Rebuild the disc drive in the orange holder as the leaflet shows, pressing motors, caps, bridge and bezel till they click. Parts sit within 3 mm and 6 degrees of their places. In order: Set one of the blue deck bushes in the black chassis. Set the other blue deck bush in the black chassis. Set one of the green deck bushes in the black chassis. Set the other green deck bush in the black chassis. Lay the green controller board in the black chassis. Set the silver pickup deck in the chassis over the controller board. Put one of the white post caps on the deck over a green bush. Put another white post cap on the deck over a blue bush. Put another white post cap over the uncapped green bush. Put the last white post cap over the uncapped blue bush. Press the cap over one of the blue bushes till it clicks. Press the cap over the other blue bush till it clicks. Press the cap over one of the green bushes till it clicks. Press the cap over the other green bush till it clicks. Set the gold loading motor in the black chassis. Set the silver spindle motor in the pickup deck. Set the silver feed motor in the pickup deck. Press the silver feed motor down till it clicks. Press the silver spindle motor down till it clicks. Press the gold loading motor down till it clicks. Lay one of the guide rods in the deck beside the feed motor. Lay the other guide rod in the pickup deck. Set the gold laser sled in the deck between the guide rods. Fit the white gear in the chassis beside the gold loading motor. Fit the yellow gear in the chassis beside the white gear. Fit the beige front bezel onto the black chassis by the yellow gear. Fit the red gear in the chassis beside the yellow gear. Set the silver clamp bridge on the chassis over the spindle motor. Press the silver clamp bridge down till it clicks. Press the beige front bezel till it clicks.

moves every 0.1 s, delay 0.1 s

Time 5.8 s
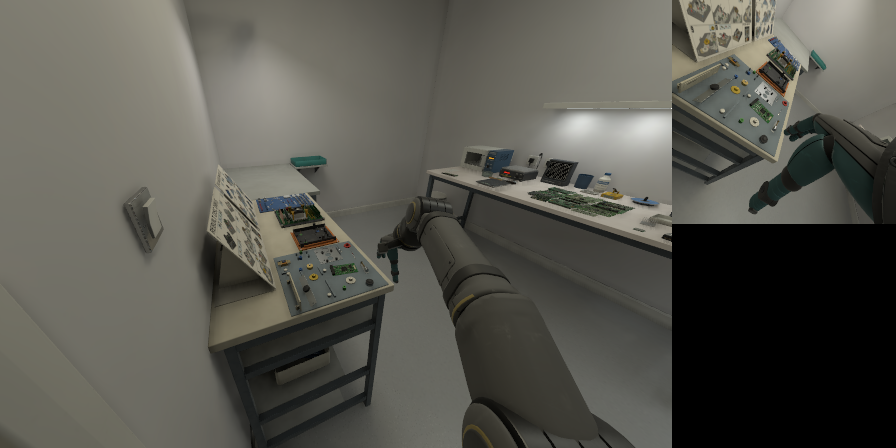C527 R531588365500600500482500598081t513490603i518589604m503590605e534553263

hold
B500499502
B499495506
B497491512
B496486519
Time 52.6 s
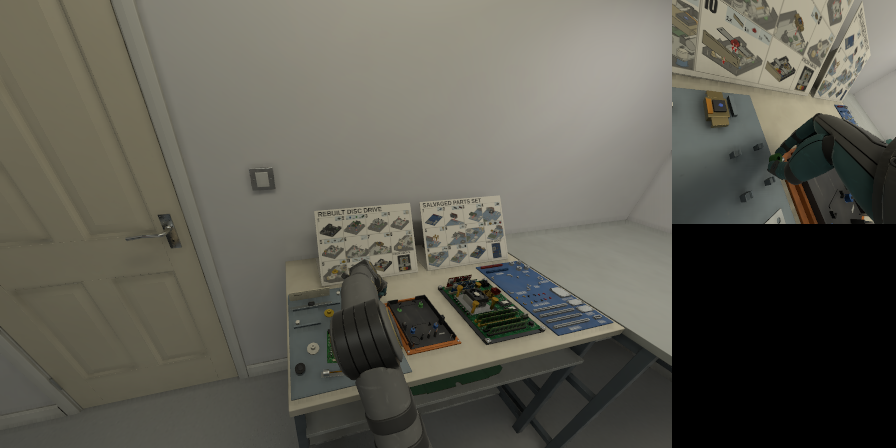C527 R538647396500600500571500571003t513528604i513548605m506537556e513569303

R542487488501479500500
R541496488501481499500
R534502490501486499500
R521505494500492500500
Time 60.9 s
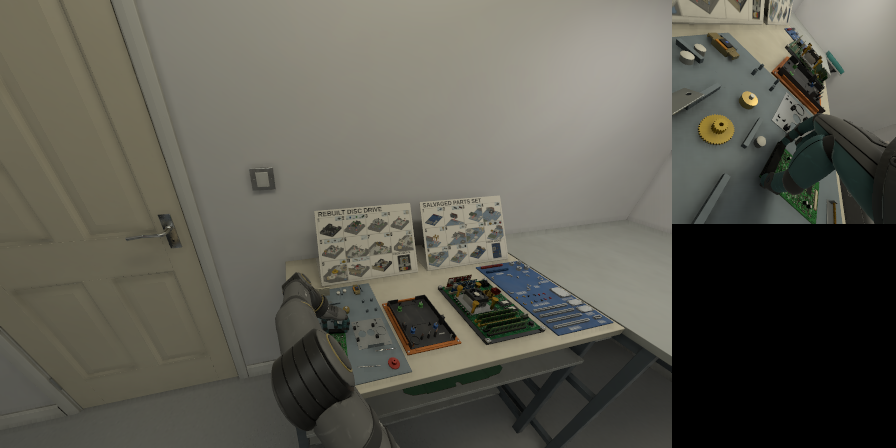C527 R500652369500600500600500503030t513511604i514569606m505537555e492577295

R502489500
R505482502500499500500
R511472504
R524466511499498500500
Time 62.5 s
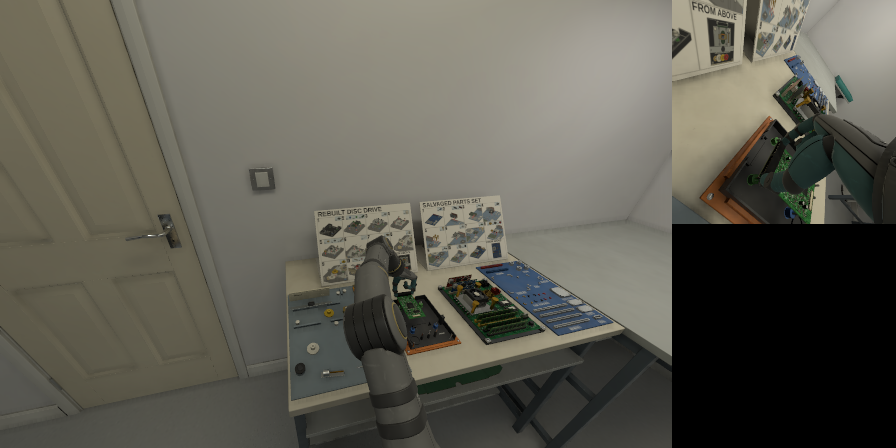C527 R561640395501600491598500518030t513511604i514569606m505537553e518582317

R507518504
R502510501
hold
hold
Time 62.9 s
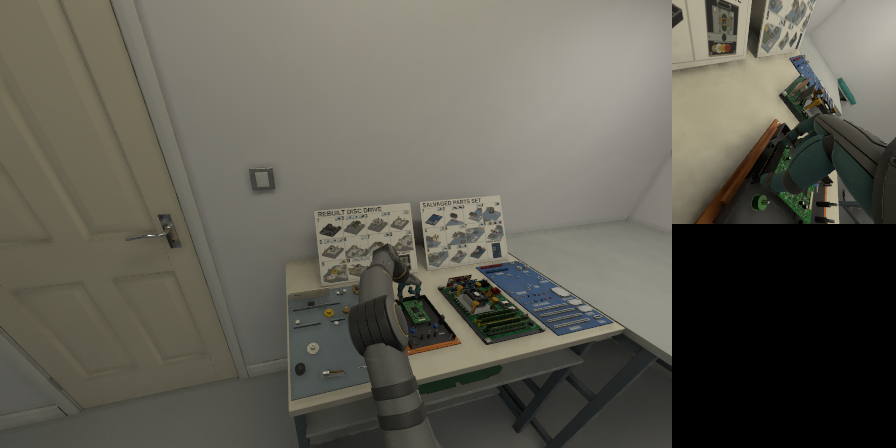C527 R564647397502600491598500519030t513511604i514569606m505537553e518584319

hold
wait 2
Rt504528493m500501499
hold
hold
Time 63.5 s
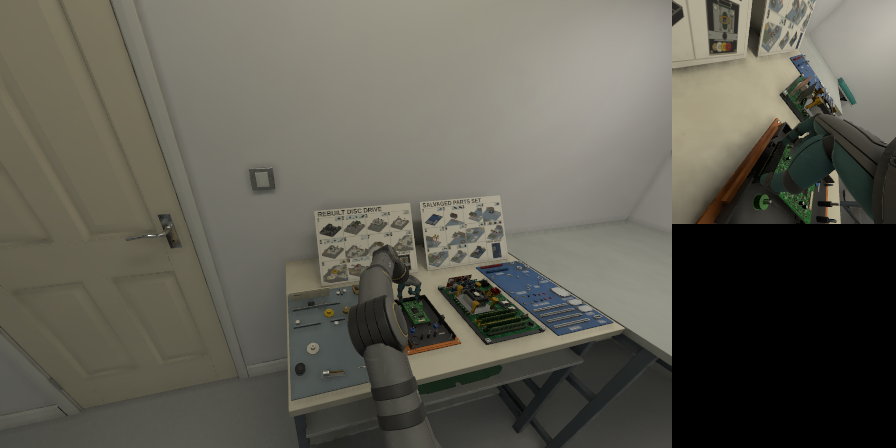C527 R564647396502600492598500519030t514511604i514569606m505537553e518584319

R501501500
R500503500499500500500
R500505499
R500506499
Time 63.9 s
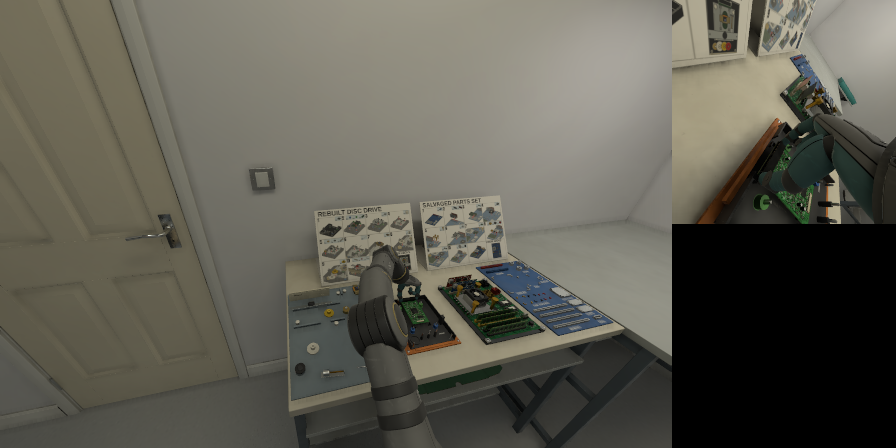C527 R564647396502600491598500519030t515511604i514569606m505538552e518584319

R500506500t501528493i502472493
R500505500
R500503500
R501503500
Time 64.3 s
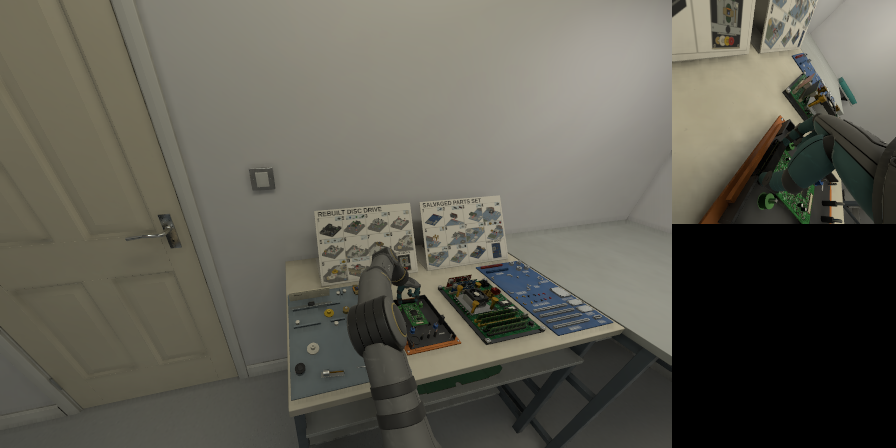C527 R564649396502600491598500519030t515511604i513569605m505538552e518585319

R500500500
Rt500528493
R500500500
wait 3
R501499500
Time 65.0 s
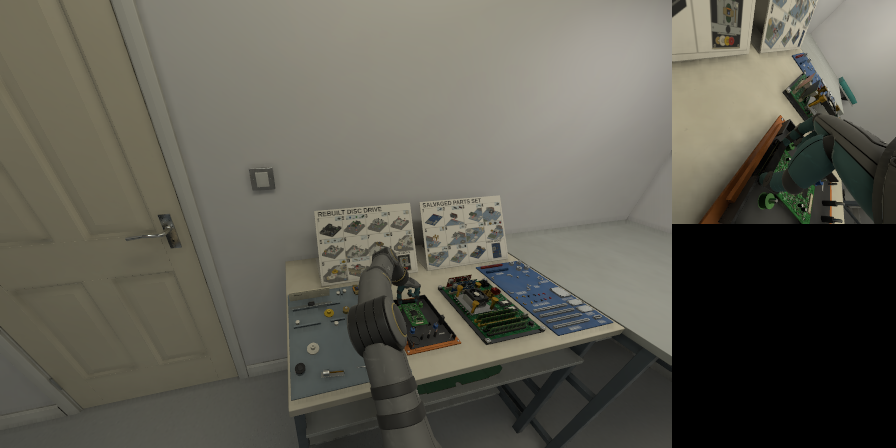C527 R564649396502600491598500519030t515511604i513569605m505538552e518585319

R501497500
R501494500
R500491500500499500500
R500493500
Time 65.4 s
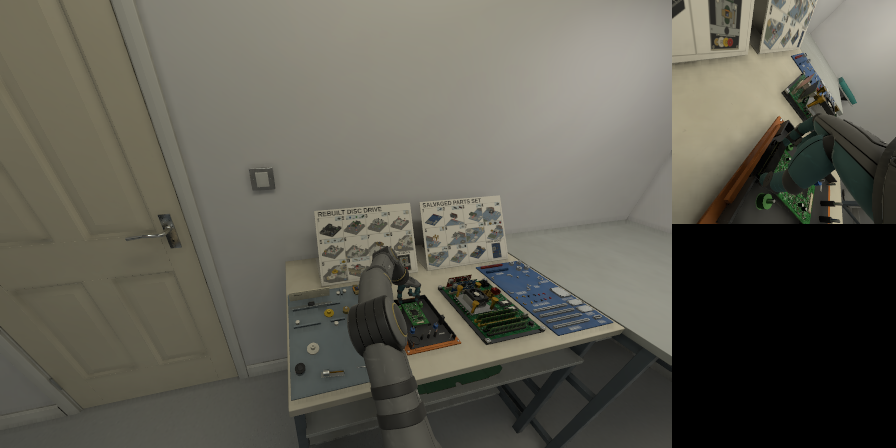C527 R564648396502600491598500520030t514511604i513569605m505538552e518584319

hold
hold
Rt500528493
hold
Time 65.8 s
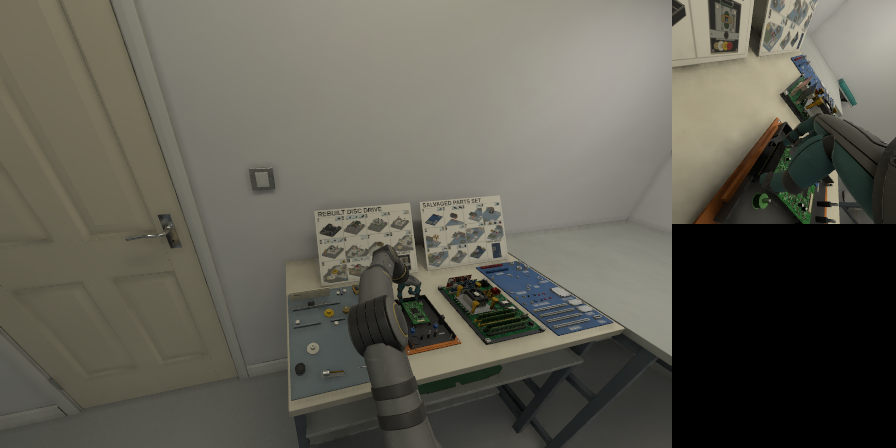C527 R564647396502600491598500520030t514511604i513569605m505538552e518584319

hold
hold
hold
hold
R500501500
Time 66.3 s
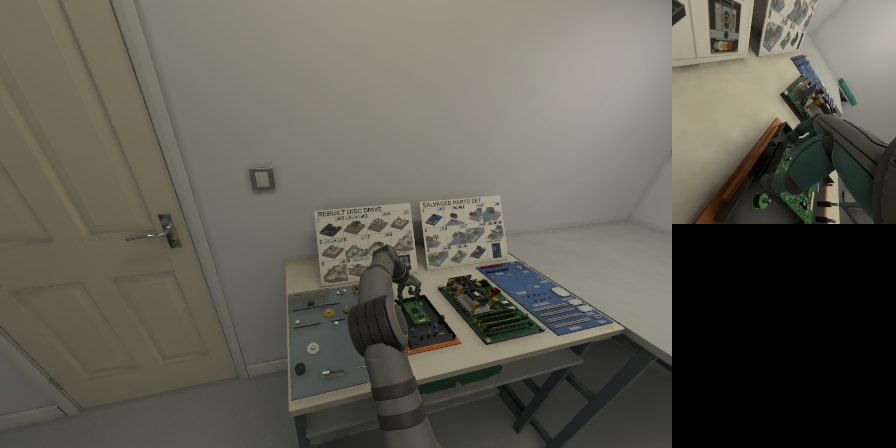C527 R564647396502600491598500520030t512511604i513569605m505538552e518584319

R500503500
R500505501501499500500
R501506501
R501506500
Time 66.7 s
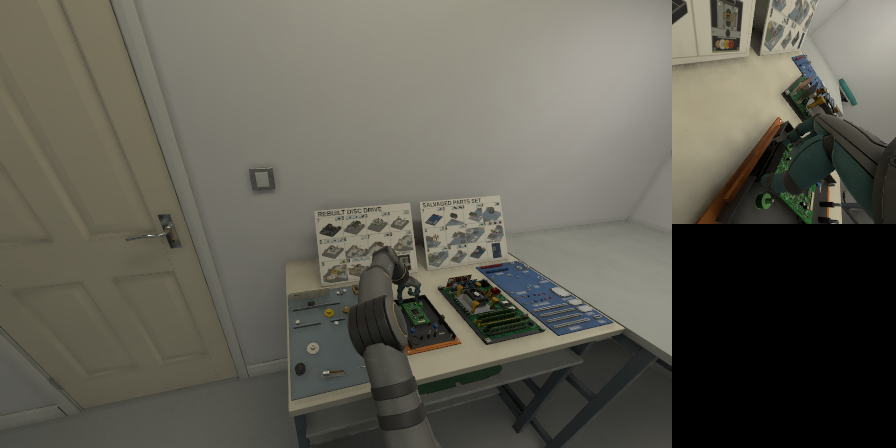C527 R564648397502600491598500521030t512511604i513569605m505538552e518584319

R501505500
R500503500
R500502500
hold
R500500500
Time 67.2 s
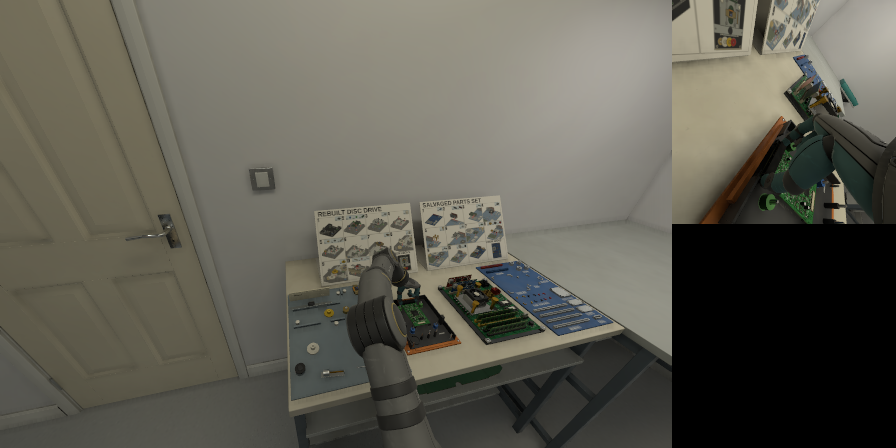C527 R564650397502600492598499521030t512511604i513569605m505538552e517584319

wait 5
R501499500500501501500
R501499500500502501500
hold
R500500500
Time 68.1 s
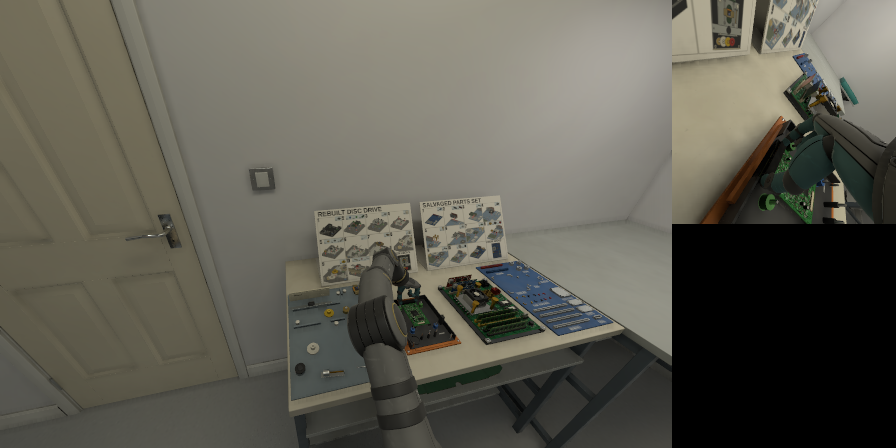C527 R564650397501600492598500519030t512511604i513569605m505538552e518584319

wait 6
Rt501515498i501485498
Rt500501500i500499500
Rt500499500i500501500
Rt500499500i500501500
Rt500499500i500502500
Rt500498500i500502500
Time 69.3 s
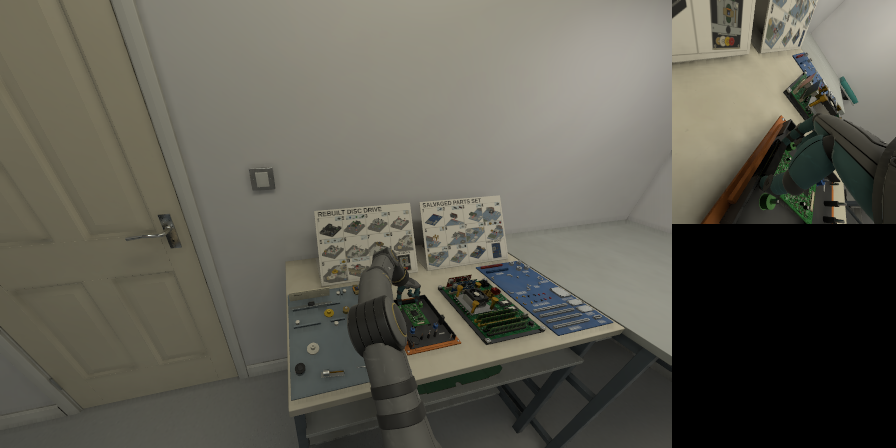C527 R564650397501600492598500519034t512508604i513571605m505538552e518584319

Rt500492500i500508500m500499504
Rt500494500m500498506
Ri500504500m500498506
Rt501500500i500498500m500500505
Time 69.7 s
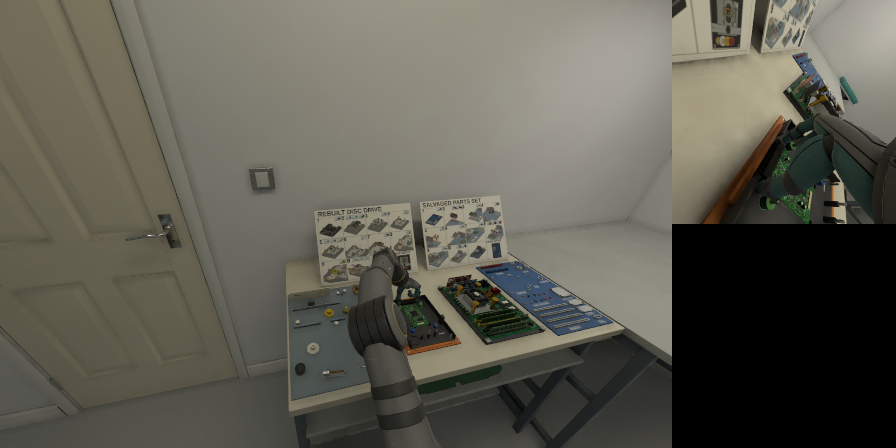C527 R564650397501600492598500519043t512502604i512578605m505536557e518584319

Rm500501504
R500498500m500501503
R500494500
R501489500
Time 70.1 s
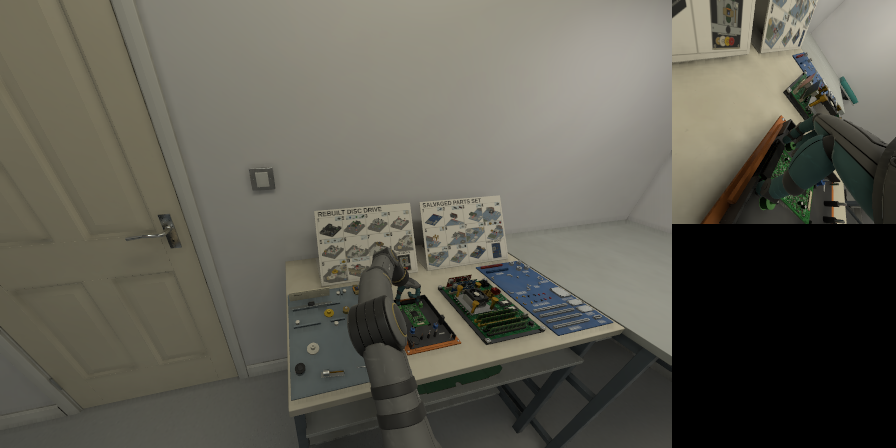C527 R564649396501600492598500519041t513502604i512576606m505537562e518584319

R501484500
R501482500
R500484499
hold
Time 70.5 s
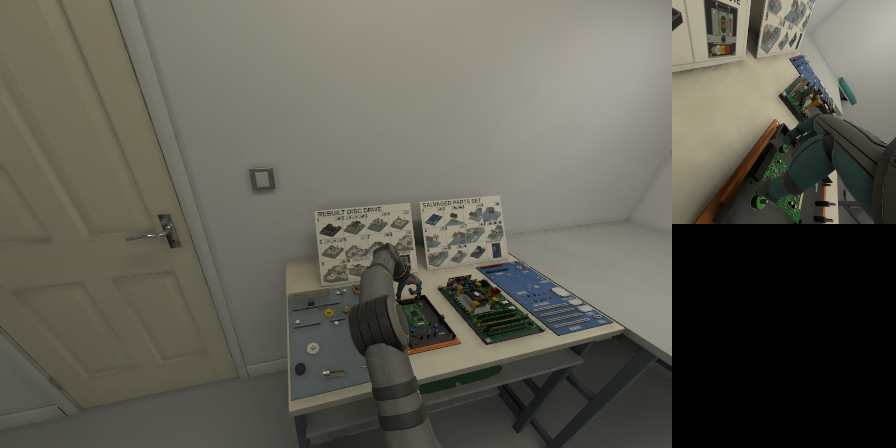C527 R564645397501600492598500519041t513502604i512576606m505537562e518583318

R500496500
hold
hold
hold
R494497494500495500500t499494500i500506500
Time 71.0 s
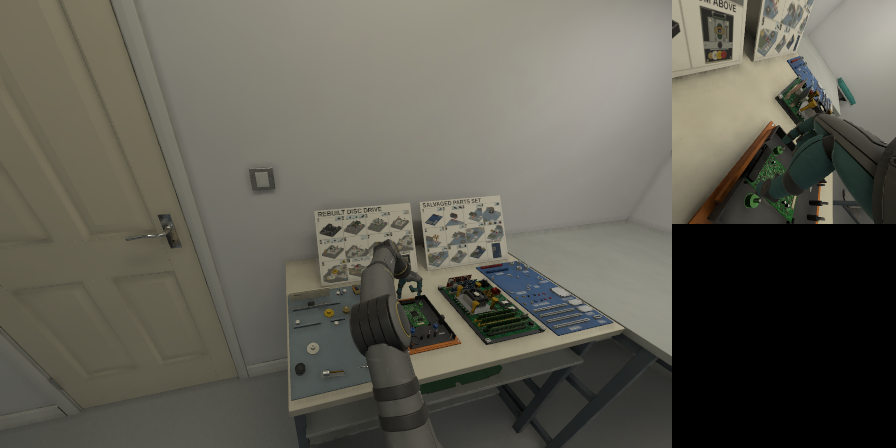C527 R564642396501600492598500519041t513502604i512576606m505537562e518582318

R488494488500488500500t499490500i500511499
R479493480501478500500t500491500
R474495474502469501500
R469498470502460501500
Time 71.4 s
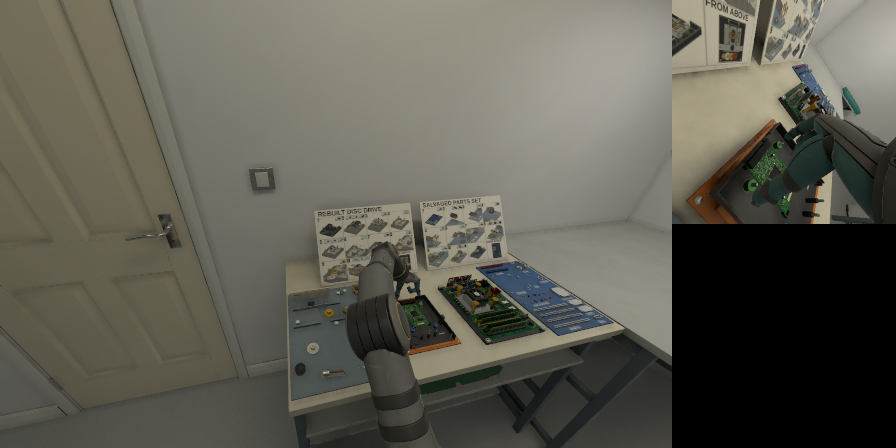C527 R560641393503600492595500532055t512493604i512586605m505537562e516575311

R467499467502454502500
R466501467502451503500
R467501467501450503500
R468501468501453503500
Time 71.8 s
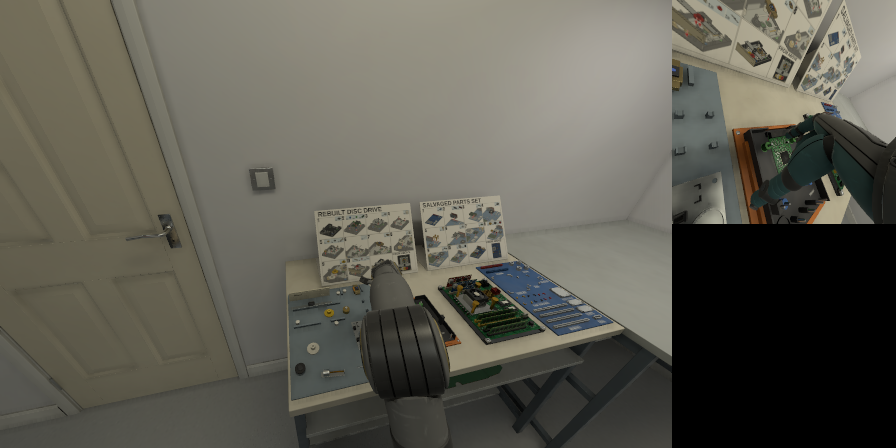C527 R547640380503600498557500582057t513492604i512587604m505537562e524558286

R470501470501457503500
R473503473501465503500
R478505478500473502500
R485506485499483501500
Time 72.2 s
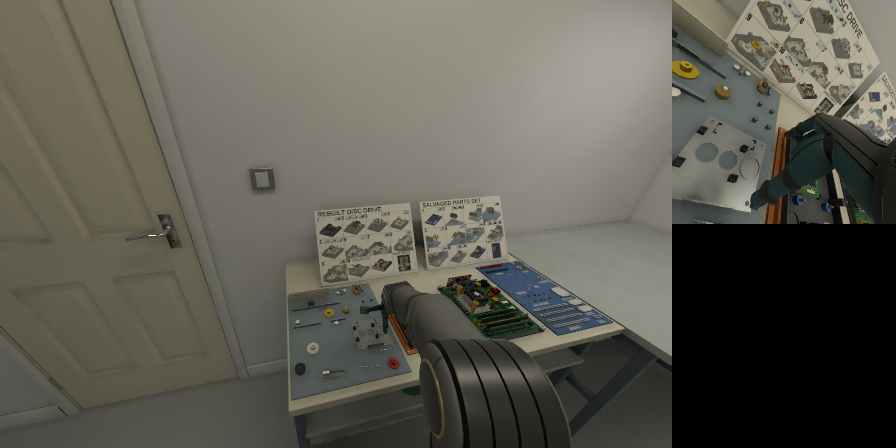C527 R535641370501600501508499600057t513492604i512587604m505537562e532554275

R491506492499491501500
R496504497
hold
hold
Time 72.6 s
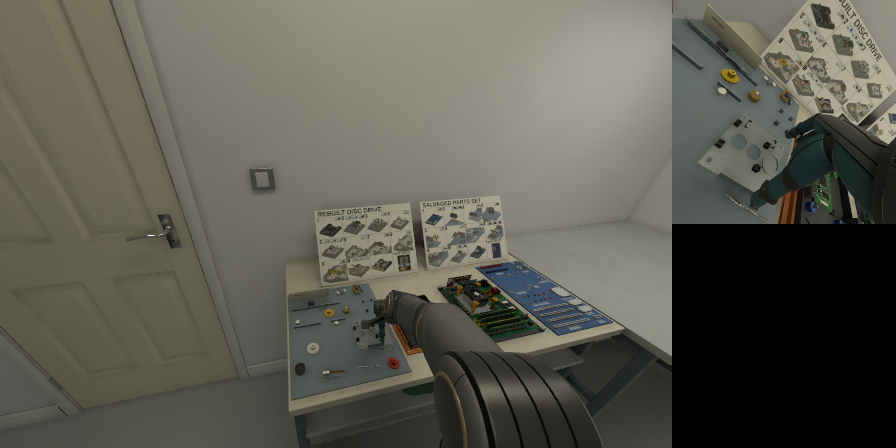C527 R532643367500600500497500600057t513492604i512587604m505537562e533554274

hold
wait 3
R498508501
R496515501
R495520500
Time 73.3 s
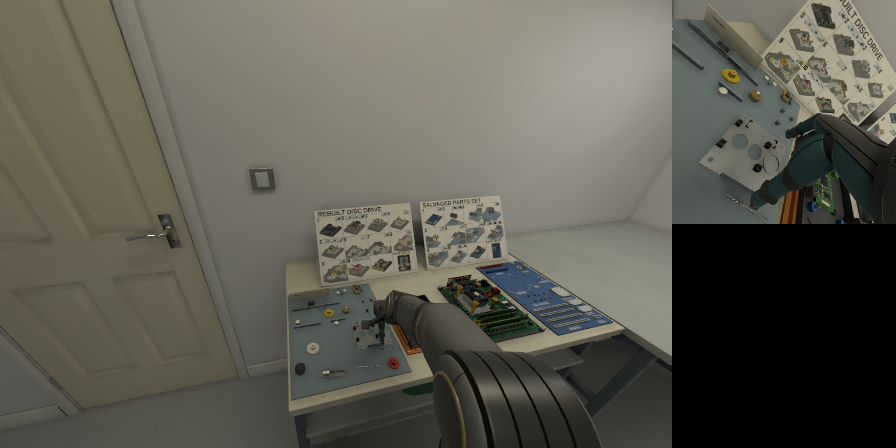C527 R532645367500600500497500600057t513492604i512587604m505537562e532554276

R496518500
R498515500
R499511500
hold
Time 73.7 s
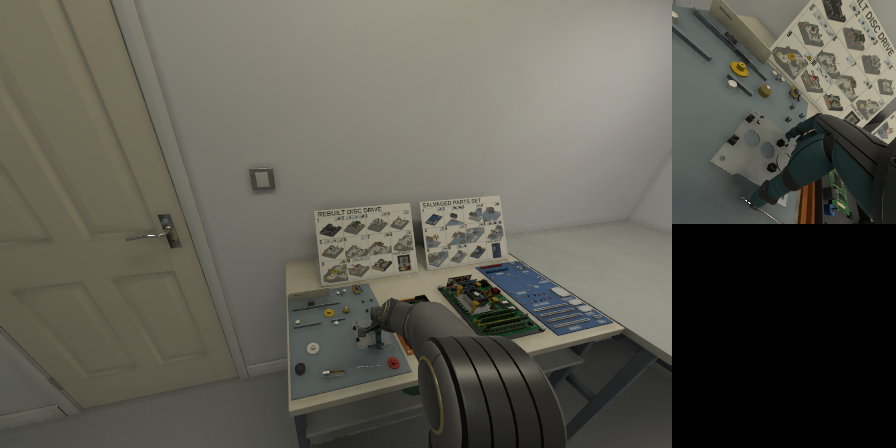C527 R530651367500600500497500600057t513492604i512587604m505537562e531555280

hold
hold
hold
R500500501
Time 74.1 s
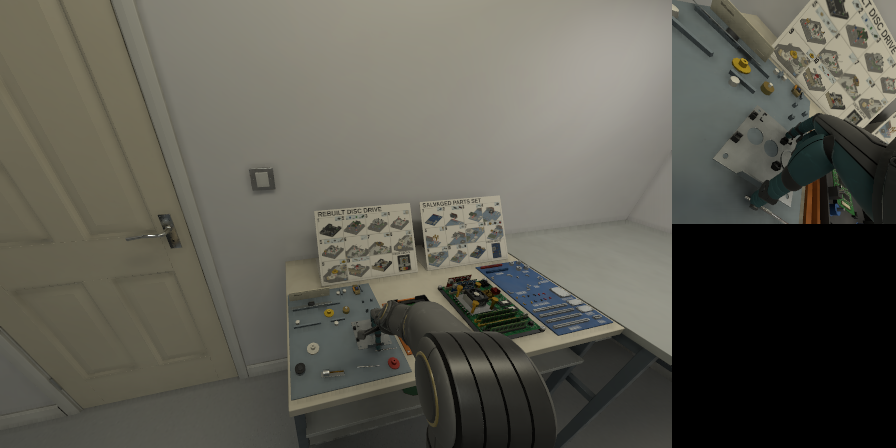C527 R530652366500600500497500600057t513492604i512587604m505537562e531555280

R499500501t500506500i500493501
hold
R499500501t500506500i500494500
Rt500499500i500496500
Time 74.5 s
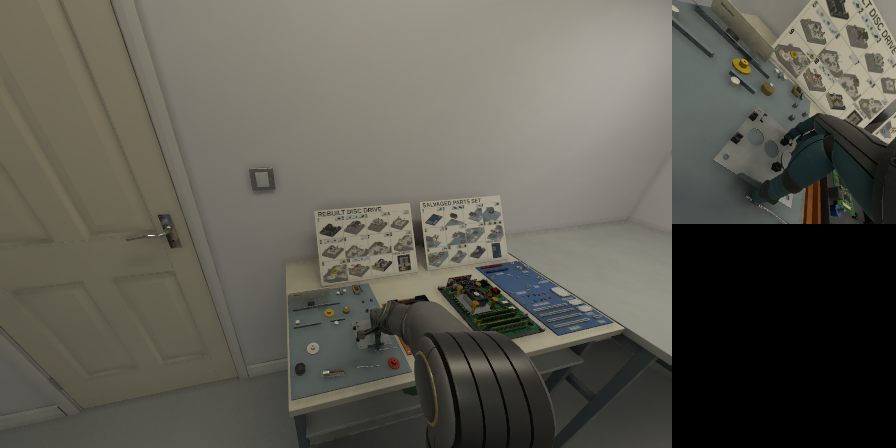C527 R530652367500600500497500600050t513497604i512581605m505537562e530555280

Rt500508501i500493501
Rt501517502i501486502m500500497
Rt501525501i501480501
Rt501522500
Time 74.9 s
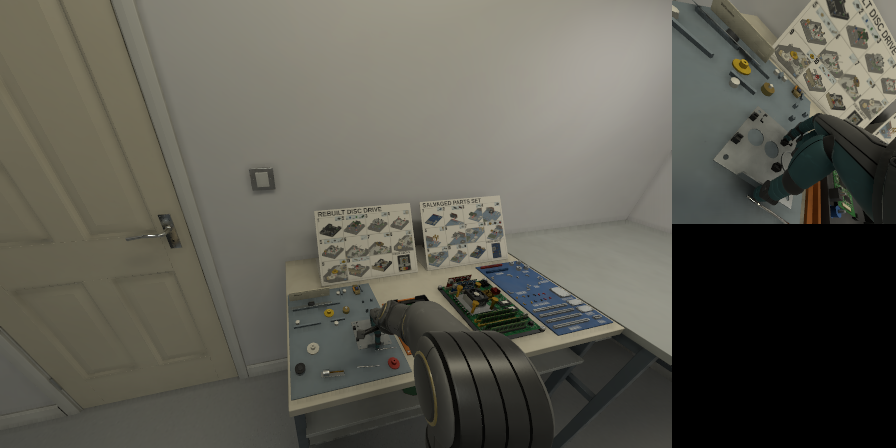C527 R530652367500600500497500600046t513499605i513579606m505537560e530555280

Ri501478500m500500497
hold
Rm500500497
hold
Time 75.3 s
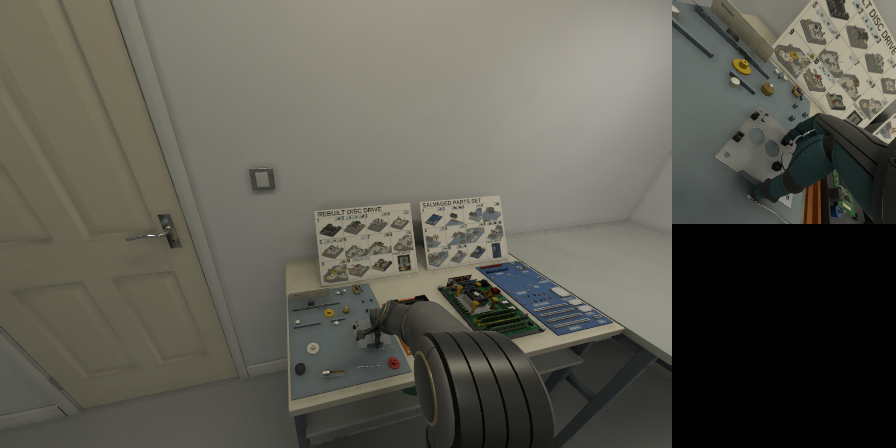C527 R530652367500600500497500600046t513500605i512579606m505537557e530555280

Rt500521500m500497500
hold
Rm500497501
Rm500497501
Rm500498502
Rm500498502
Rm500498502
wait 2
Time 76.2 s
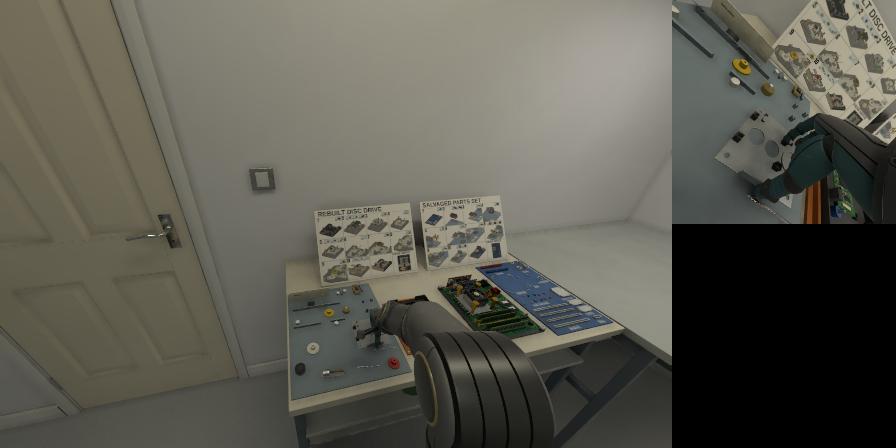C527 R530652367500600500497500600042t513500605i512579606m505530560e530555280

hold
R500498500
R501495500
R501491501500502500500
R502487502500505500500
R505482502500511500500
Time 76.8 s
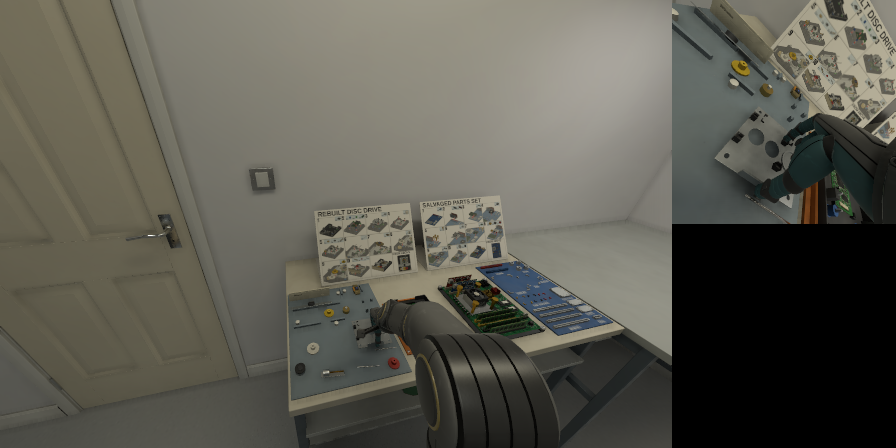C527 R530650367500600500498500600042t513500605i512579606m505530560e530555278

R508477503500517500500
R515473506500525500500
R525472510500535500500
R533475513500543500500
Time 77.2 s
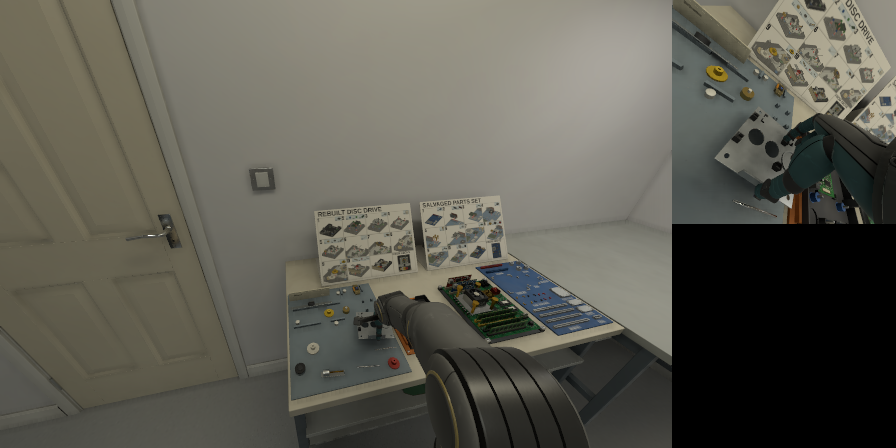C527 R533641368500600500521501598042t513500605i512579606m505530560e532554275

R538481515500547499500e480504517
R540489516500548499500
R540495516500547499500
R540501515500546500500
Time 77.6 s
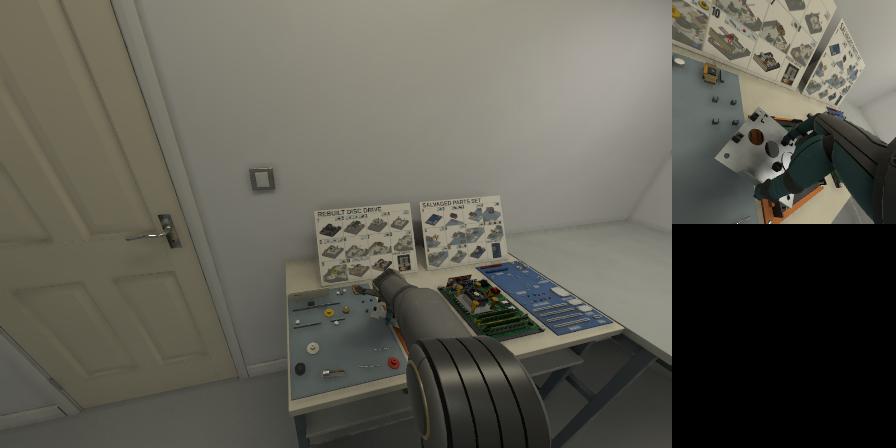C527 R547635373500600500572501569042t513500605i512579606m505530560e523557283

R540507515500543500500
R535513513500537499500
R527519511500529499500
R518521507500521499500
